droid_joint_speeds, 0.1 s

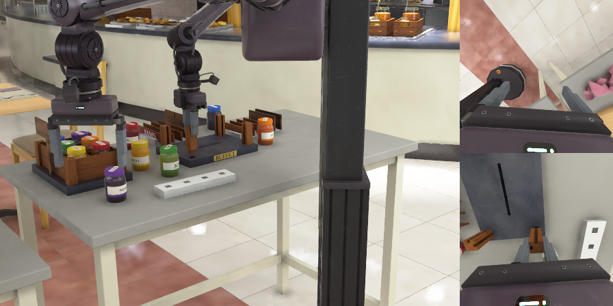R joints 76 73 -112 121 -61 -20 90, 319 -298 111, 0 0 -100, -68 74 0, 25. L joints 122 80 -131 107 -79 2 -156, 401 423 244, 0 0 -100, 100 -2 0, 110. Torso joints 898. Base. Camera 45 1484 586, 8 -95 -29, -100 -8 -2

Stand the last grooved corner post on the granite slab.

[-0.06, -0.05, -0.02, -0.06, 0.08, -0.03, -0.03, 0.86, 0.00, 0.00, 0.00, 0.00, 0.00, 0.00, 0.00, 0.00, -0.001, 0.000, 0.000, 0.00]
